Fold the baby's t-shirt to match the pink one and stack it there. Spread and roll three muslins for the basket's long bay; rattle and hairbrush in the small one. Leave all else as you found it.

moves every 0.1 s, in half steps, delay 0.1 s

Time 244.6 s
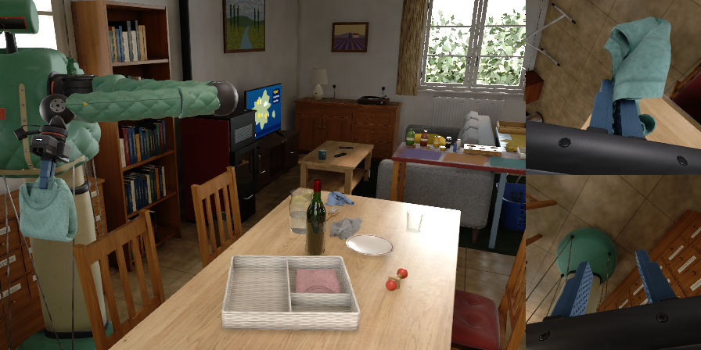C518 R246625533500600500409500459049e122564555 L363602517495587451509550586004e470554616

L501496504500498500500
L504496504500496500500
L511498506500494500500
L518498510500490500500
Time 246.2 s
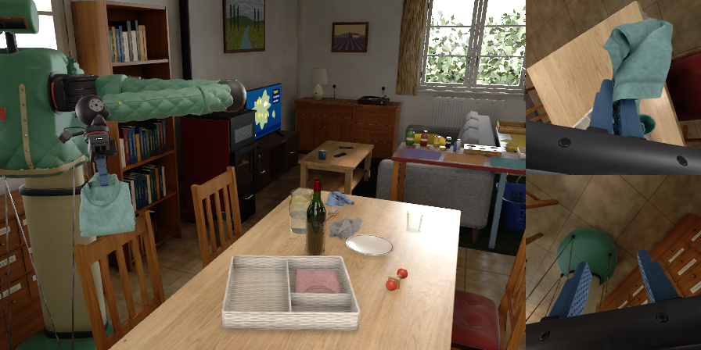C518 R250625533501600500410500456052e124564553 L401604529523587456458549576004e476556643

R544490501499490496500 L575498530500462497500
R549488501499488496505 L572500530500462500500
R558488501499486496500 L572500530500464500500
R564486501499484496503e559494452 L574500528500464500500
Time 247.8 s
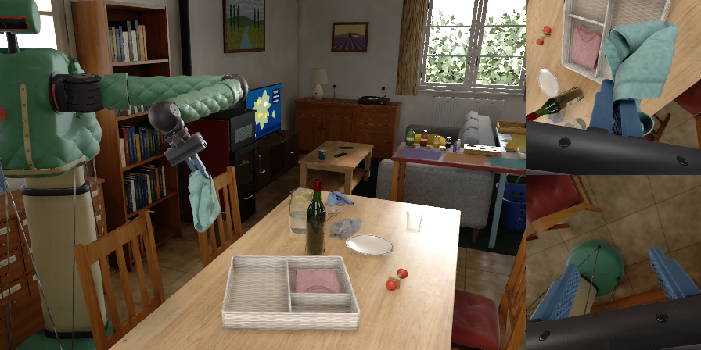C518 R317613533516599498446507416077e181563519 L466608553550587500413550500004e476553674

R591480503496478493500 L569498533499462499500e501518501
R586480504496480493503 L571498531499464499500e501508499
R589480504497478494500 L572498533500464500500e503500494
R589480504497478494504 L568498531500464500500e503500492
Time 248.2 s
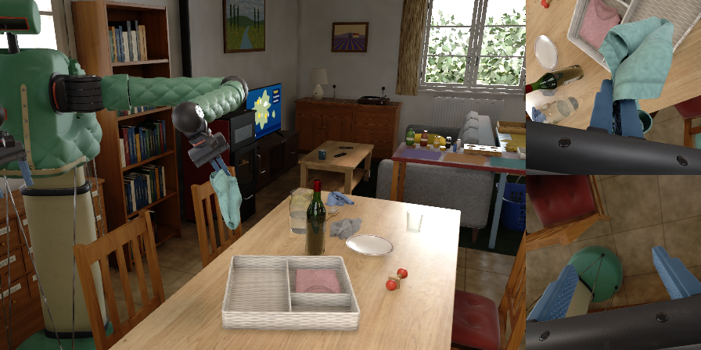C518 R337609533520598500461508408083e199562515 L482608560548587514417550476004e475555677

R589480504497478492500 L566500530500464497500e503500489
R588480503497480492503 L566500530500464497500e501500487
R589480501496480493500 L568498531500464500500e503502486
R591478503496478493503 L568498531500464500500e503502483
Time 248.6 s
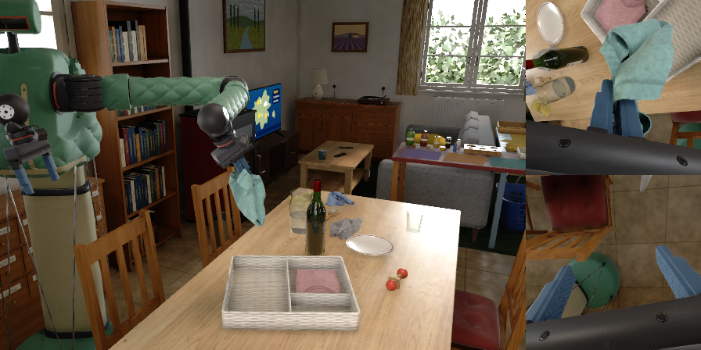C518 R357606533524597502477507403090e216561513 L497609566542587526426550455004e475555679

R591478506497478494500 L568498531499464499500e503502480
R589480504497478494504 L566498530500464497500e504500476
R588480503497478492500 L566498530501464499500e504500473
R588480503497480492503 L565498528500464500500e504500470
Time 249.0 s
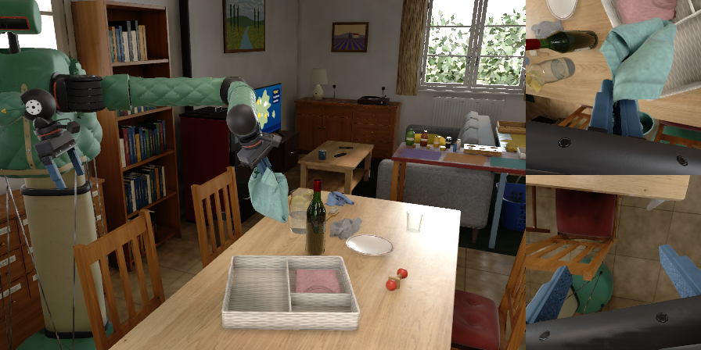C518 R377602534528596504494506400097e234560514 L513610572534587537441550436004e475555678

R586480504496480493500 L564498527499464499500e504502467
R586478504496478493503 L564498530500464497500e504502465
R583480504497480494500 L564500530501466499500e506502460
R576482503497482494500 L561498527500468500500
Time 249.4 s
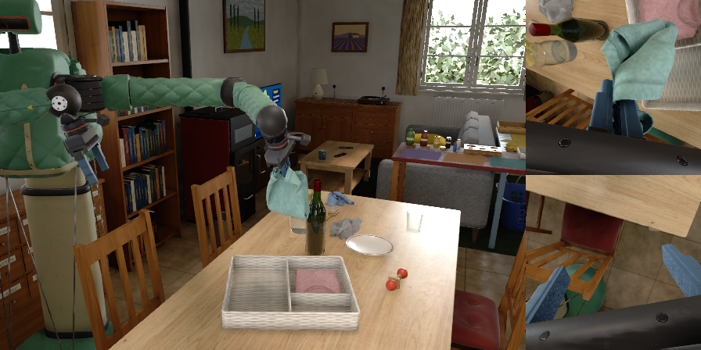C518 R397598534531595507510504401103e251559517 L528611578523586545461550423004e475555675

R547488504499488496500 L537498517499480499500
hold
L494492503
hold
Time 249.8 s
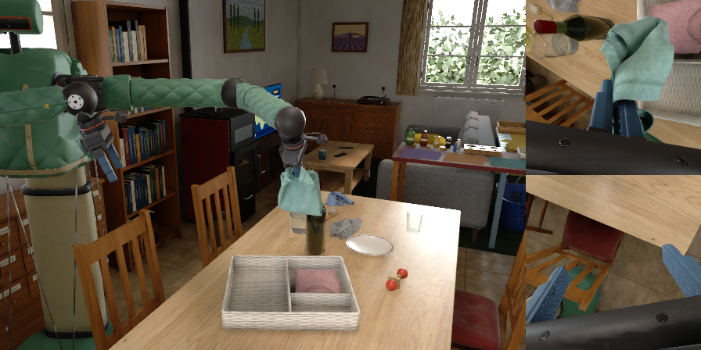C518 R406597534532594509517503402103e261559519 L535611580517587547470550419004e476555673

hold
L499498501
hold
R514494503499498499503 L511498506500492500500
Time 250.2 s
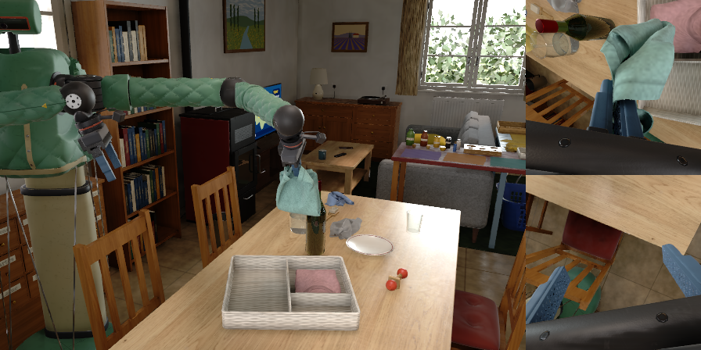C518 R405597534533594509517503402103e261559519 L534611580518587547470550419004e476555673

R537488503499490496500 L531498514500480500500
R555484504499486496505 L547498521500474500500
R558486504499486496500 L549498524500474500500
R552488504497488497500 L542498520499476499500
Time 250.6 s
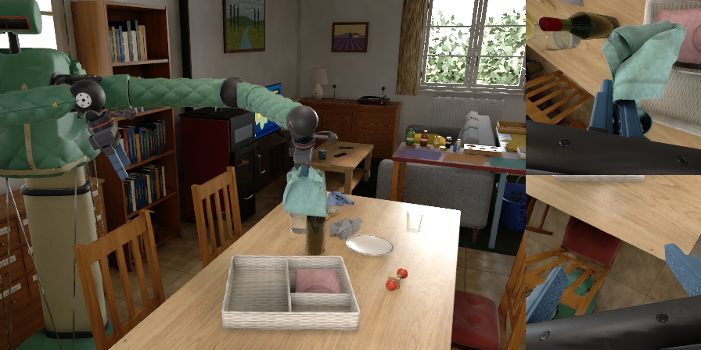C518 R414595534534594511524502403108e268560522 L542612583510587549482550415004e476555670

R541488504497490497500 L535496516500480497500
R531488503499492496500e551496523 L527494513501484499500
R523490503499494496500 L520494511500486500500
R517490503500494497500 L514496508499490499500
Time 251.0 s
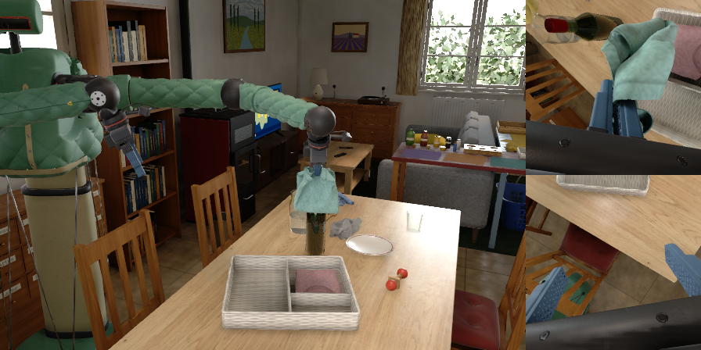C518 R423593534535593512531501405108e276559525 L550612586503586550494550414004e476555665

R510494504 L508496506499494499500
R506496503 L504496504
R503496503499500499500
hold
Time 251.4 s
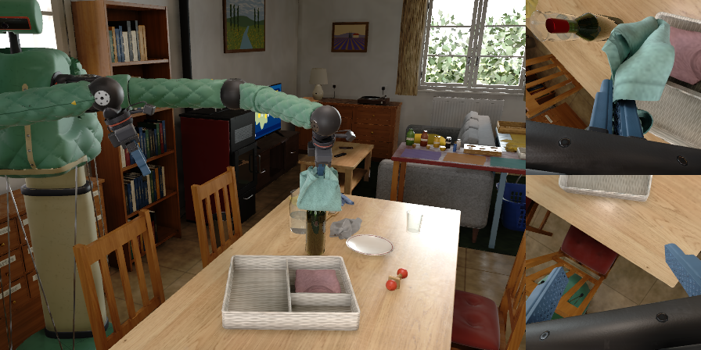C518 R426593534535593513533501406108e279558527 L552612586502587550498550413004e477555664

hold
R494496503
hold
hold
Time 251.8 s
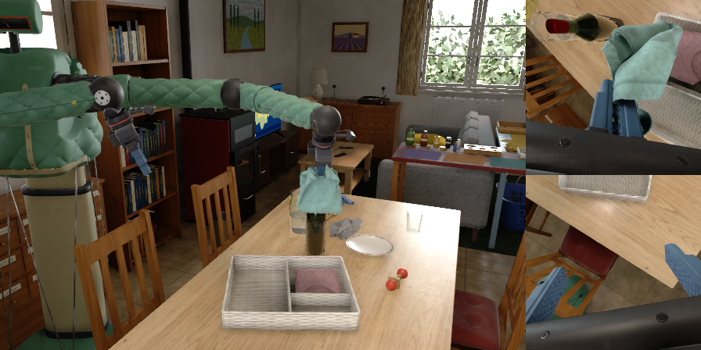C518 R426593534536593513533500406108e279558527 L552612587502587550498550413004e477555664

R497496503 L494494503
R496494501
L497496503500498500500
R496496504
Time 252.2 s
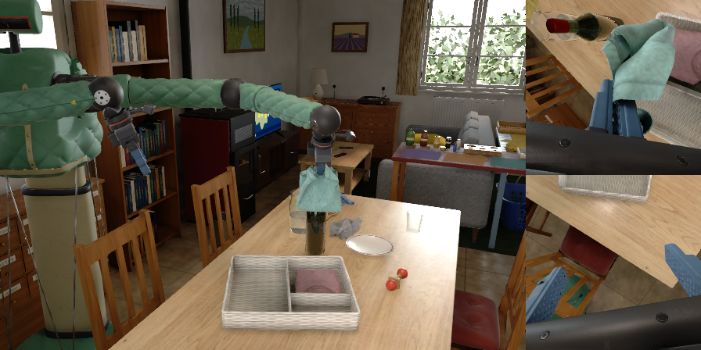C518 R426593534535593513533500406108e279558526 L552612587502587550498550413004e477555664

L496496501
hold
hold
hold
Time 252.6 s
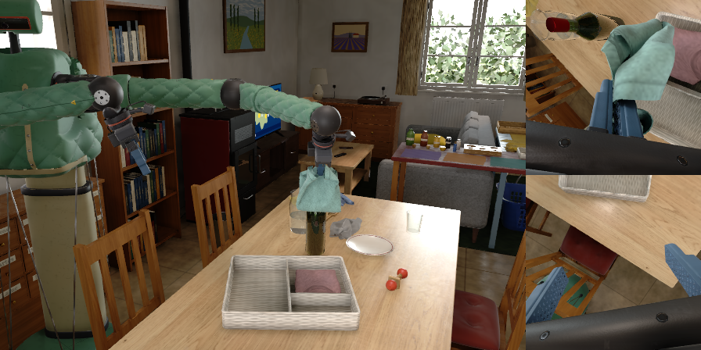C518 R426593534536593513533500406108e279558526 L552612586501587550498550413004e477555664

hold
hold
hold
hold
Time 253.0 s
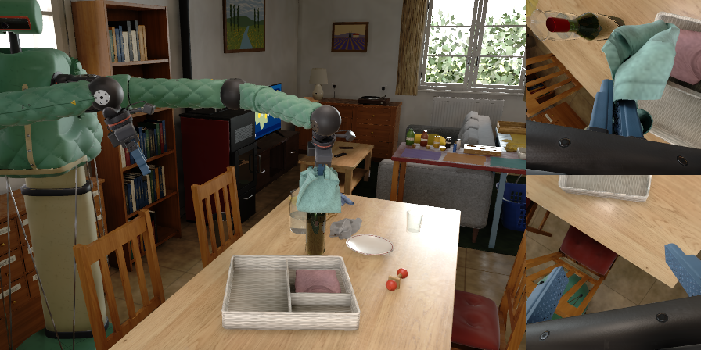C518 R426592534535593513533500406108e279558526 L552612587501587550498550413004e477555664

hold
hold
hold
hold
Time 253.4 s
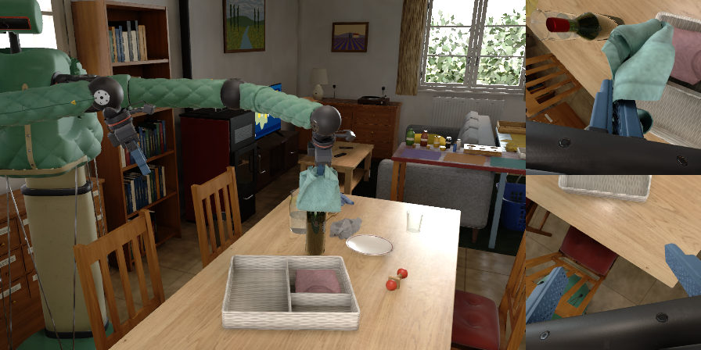C518 R426593534535593513533500406108e279558526 L552612586501587550498550413004e477555664

hold
hold
hold
hold
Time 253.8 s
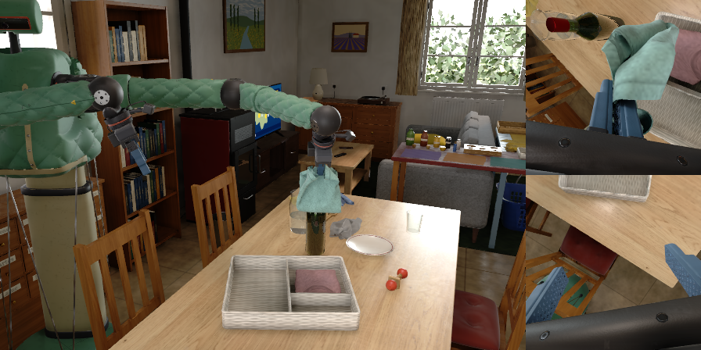C518 R426593534535593513533500406108e279558526 L552612587501587550498550413004e477555664

hold
hold
hold
R497502503 L497500503
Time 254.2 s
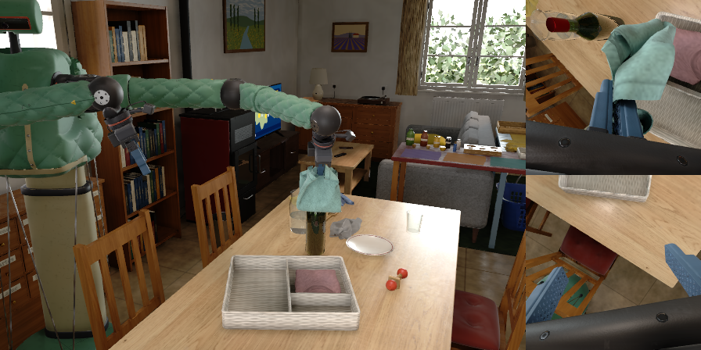C518 R426593534535593513533500406108e279558526 L552612587501587550498550413004e477555664

R497512503e523522511 L497512503e501522467
R497526503e523536511 L497526503e501538467
R497540500e523550511 L497538503e501548467
R499548501e523554511 L497546500e501548467
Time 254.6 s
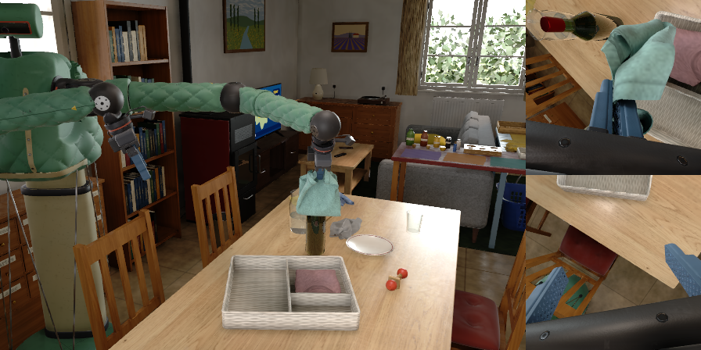C518 R426597534535593513533500406108e279562526 L552617587501587550498550413004e477559664

R497554503e521558510 L496554501e501548467
R496548504e521554510 L497546503e501548470
R496538501e521548510 L496536504e501546470
R496538504e523550511 L496536504e501546470
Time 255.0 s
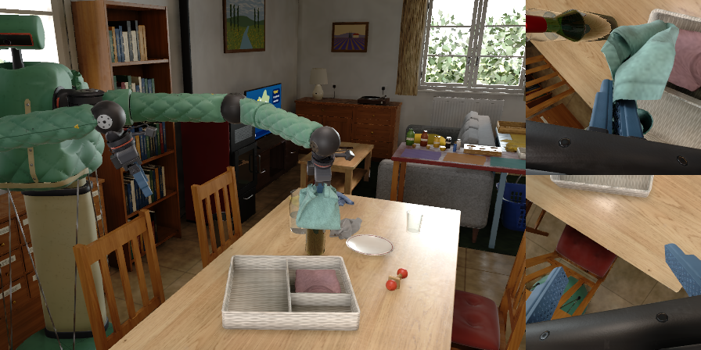C518 R426609534535593513533500406108e279572526 L552628586501587550498550413004e477568664

R496538504e523550511 L497538503e501546467
R497536503e523546511 L499536501e501546467
R499540501e523548511 L497540500e501548467
R499542501e523550511 L496542501e501548470
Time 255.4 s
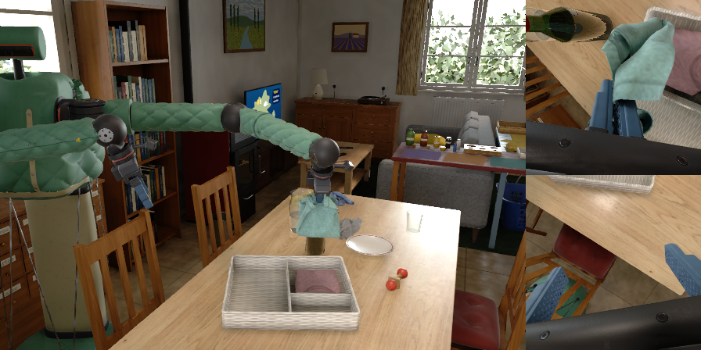C518 R426616534535593513533500406108e279581526 L552636587501587550498550413004e477578663

R497540503e521550510 L497538503e501546470
R497534503e521546510 L497532503e500544472
R497524503e521540510 L496524504e500544472
R496510501e521526510 L497510503e500528472
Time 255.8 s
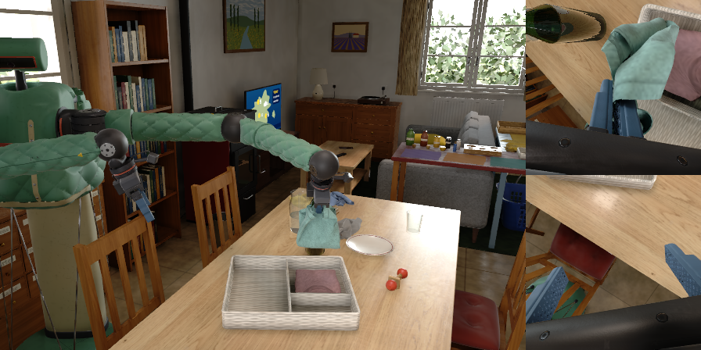C518 R426626534535593513533500406108e279591527 L552646586501587550498550413004e477587663

hold
R497496503 L496496501
hold
hold
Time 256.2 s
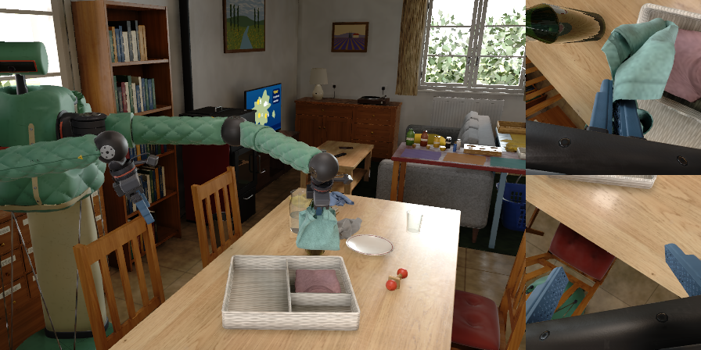C518 R426627534536593513533500406108e279593527 L552647587501587550498550413004e477590664

hold
hold
hold
hold
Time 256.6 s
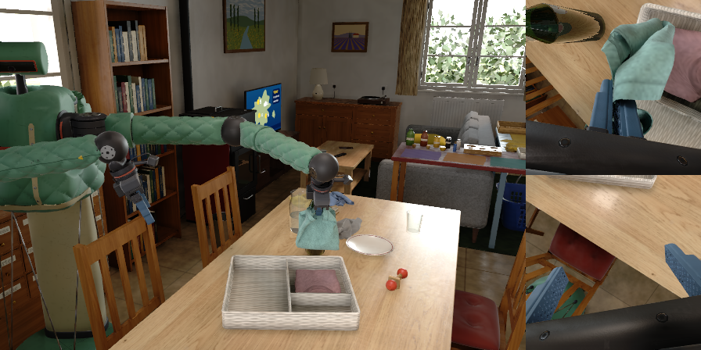C518 R426627534535593513533500406108e280593527 L552647587501587550498550413004e477591664

hold
hold
hold
hold
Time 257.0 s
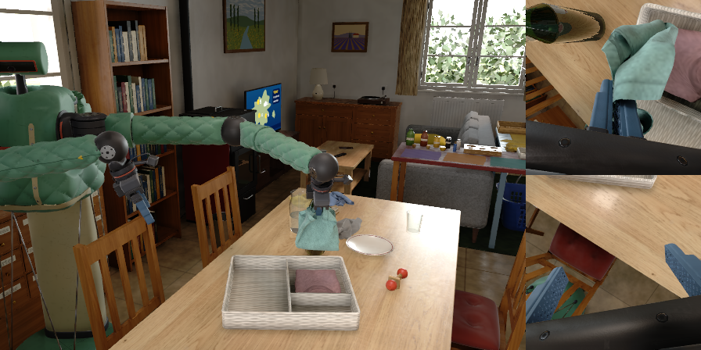C518 R426627534536593513533500406108e279593527 L552647587501587550498550413004e477591664

hold
hold
hold
hold
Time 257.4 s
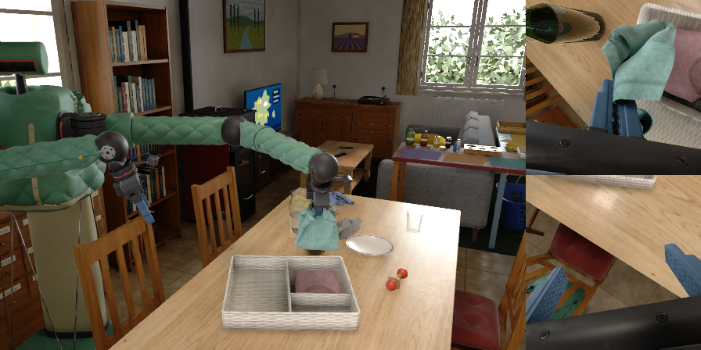C518 R426627534535593513533500406108e279593527 L552647587501587550498550413004e477591664

hold
hold
hold
hold
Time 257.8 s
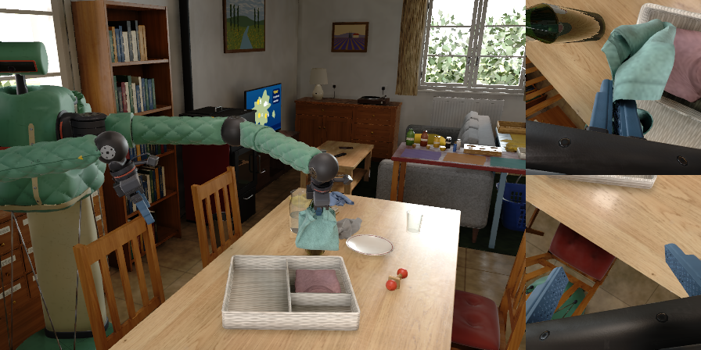C518 R426627534535593513533500406108e279593527 L552647587501587550498550413004e477591664

hold
hold
hold
hold
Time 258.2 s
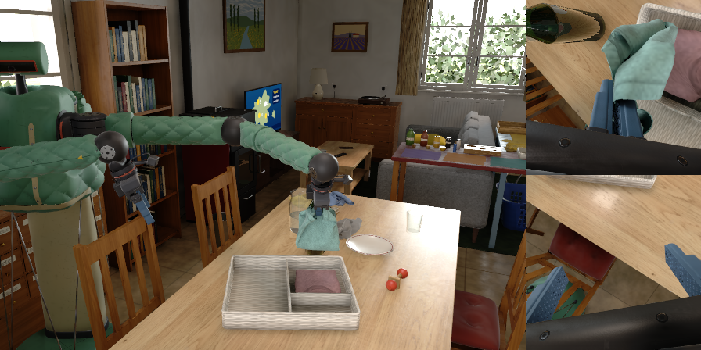C518 R426627534535593513533500406108e279593527 L552647587501587550498550413004e477591664

hold
hold
hold
hold
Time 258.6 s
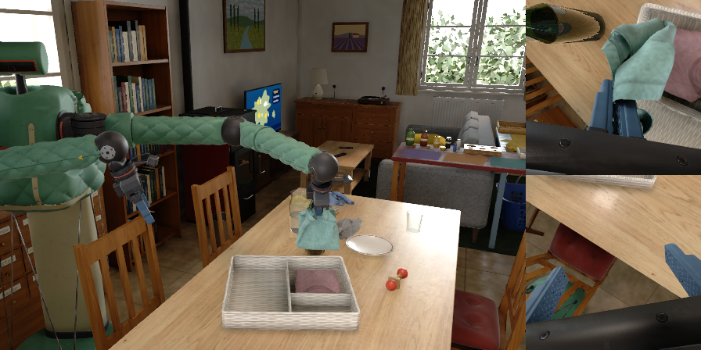C518 R426627534535593513533500406108e279593527 L552647587501587550498550413004e477591664

hold
hold
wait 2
L499514504
L501534507503500500500
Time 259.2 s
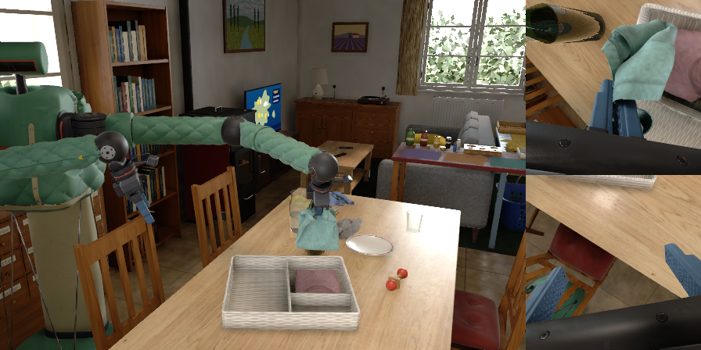C518 R426627534535593513533500406108e279593527 L552647587501587550498550413004e477591664

L503544508
L500542508503500500500
L499536507
L497528506
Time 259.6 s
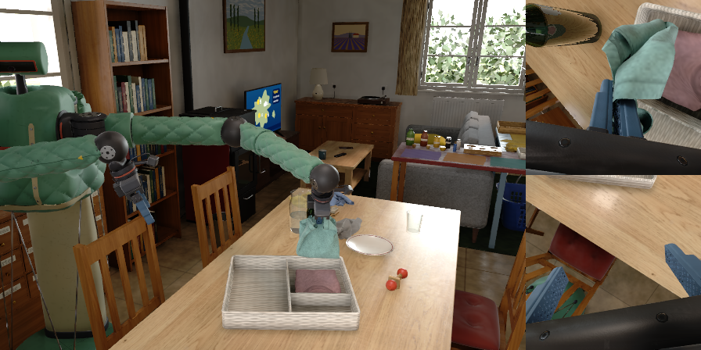C518 R426628534535593513533500406108e280593527 L553656588501586552498552415004e477591662

L497526506500500500500
L497526506
L496526504501500499500
L496526504503500500500
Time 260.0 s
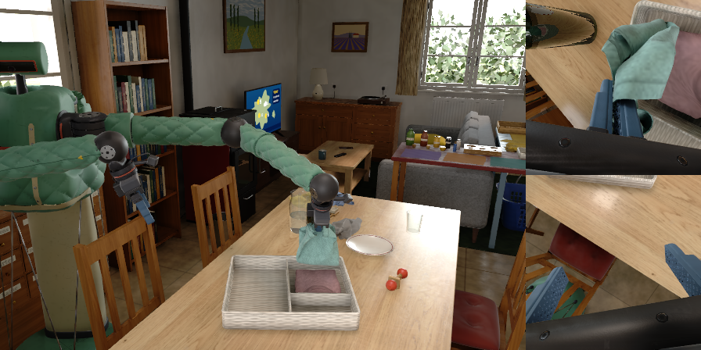C518 R426627534536593513533500406108e279593527 L553663589501585552498552415004e477591661

L497524500
L499520499
L496518499501500499500
L496516499
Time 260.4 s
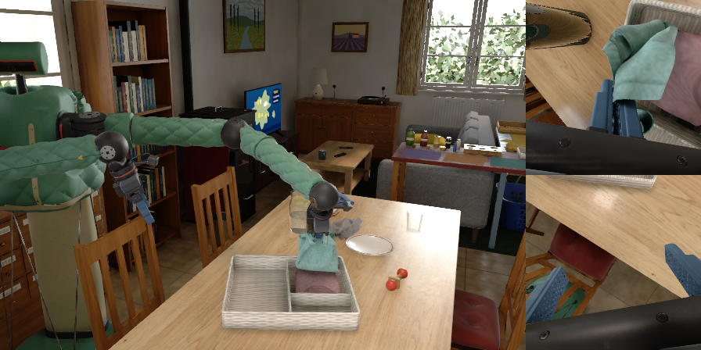C518 R426628534535593513533500406108e279593527 L553669588501585553498553415004e477592659

L496514490503500500500
L497512483
L497512477503500500500
L497512480
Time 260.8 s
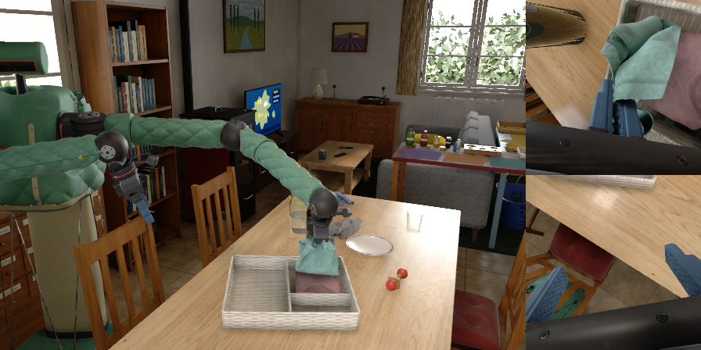C518 R426627534536593513533500406108e279593527 L553673586501584555498555416004e477593655

L497512480501500499500
L496512479501500499500
L496512479e497512429
L496514479503500500500
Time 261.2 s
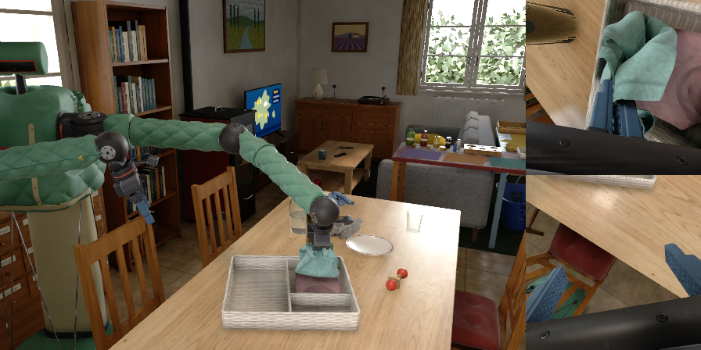C518 R426627534535593513533500406108e280593527 L553677581501583556498556417004e476595648

L496512479
L496514482
L497506489
hold
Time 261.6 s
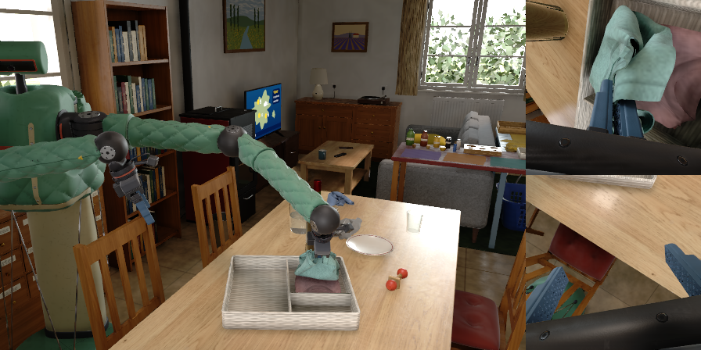C518 R426628534536593513533500406108e279593527 L553681576501582557498557418004e476596641

hold
hold
hold
hold
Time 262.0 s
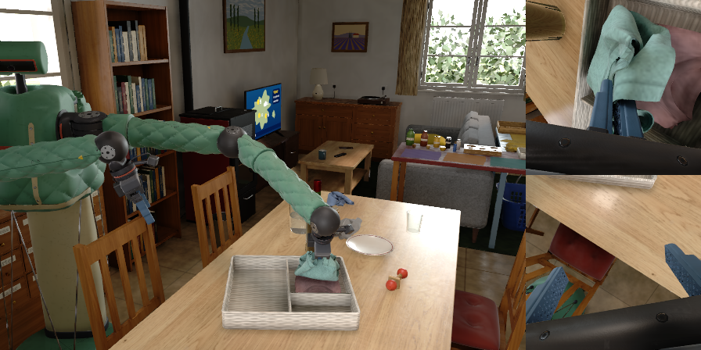C518 R426627534536593513533500406108e279593527 L553681576501582557498557418004e476596641

hold
L497496503
hold
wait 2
L496502496501500499500
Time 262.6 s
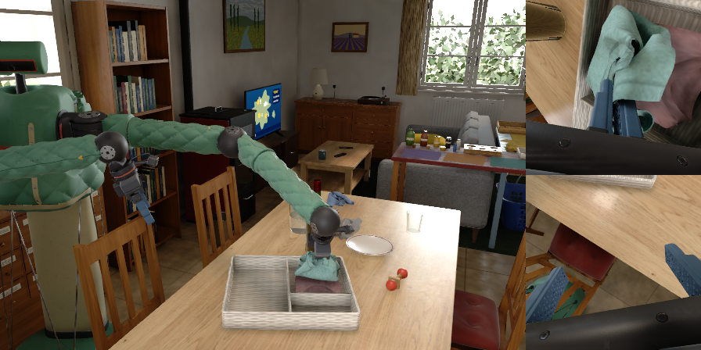C518 R426627534535593513533500406108e279593527 L553681576501582557498557418004e476596640

L496508490503500500500
L496510487503500500500
L497508489503498500500
L497508489
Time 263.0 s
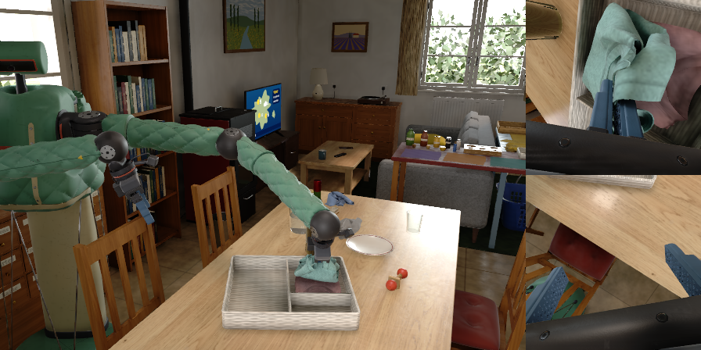C518 R426627534536593513533500406108e279593527 L553684574501581558498558419004e475597637

L496510487501500499500
L496510490
L497508489503500500500
L497510489506500500500
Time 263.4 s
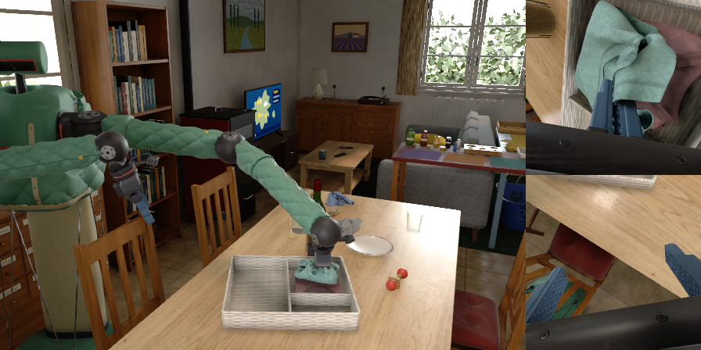C518 R426627534535593513533500406108e280593527 L553687571501580559498559420004e474599632

L496514487
L496514487504500499500
L494514489504500499500
L494512489506500500500
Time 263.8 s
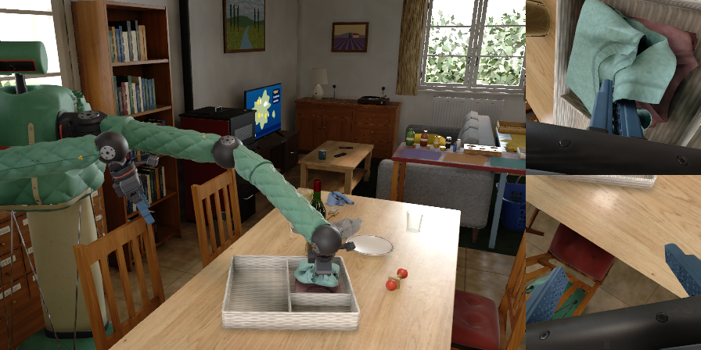C518 R426628534535593513533500406108e279593527 L553690567501578562498562422004e472602625

L494512489
L496512490504500499500
L496512496504500499500
L496510496
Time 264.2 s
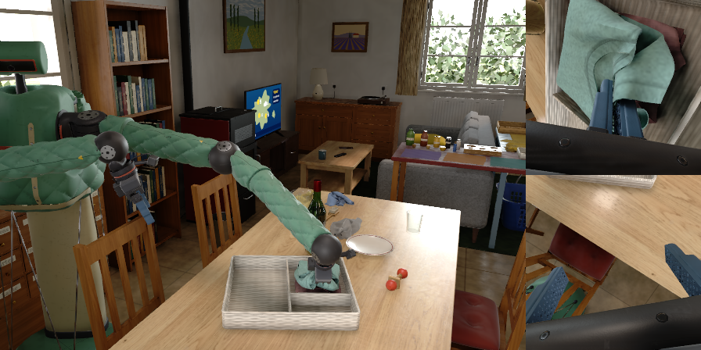C518 R426627534535593513533500406108e280593527 L552694565501576565498565424004e470605618

L496508496503500500500
L494508497
L493508499503500500500
L496504501
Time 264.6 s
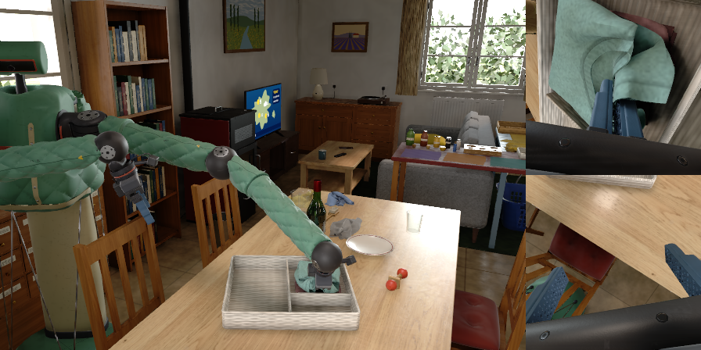C518 R426627534535593513533500406108e280593527 L552698563501575566498566425004e468608613

hold
hold
hold
hold
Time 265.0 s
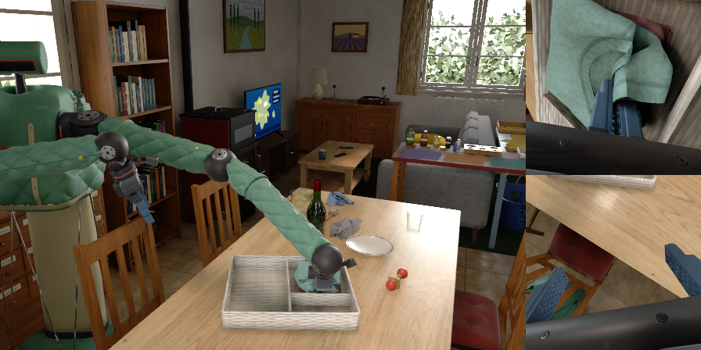C518 R426627534535593513533500406108e280593527 L552699563501574567498567426004e468610612

L494498503503500500500
L494502500506500500500
L494504500506500500500
L493504501504500499500
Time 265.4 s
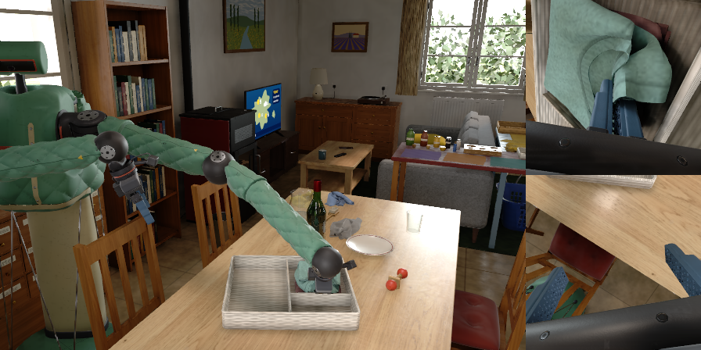C518 R426627534536593513533500406108e280593527 L552700562501573569498569427004e466611609

hold
hold
hold
hold
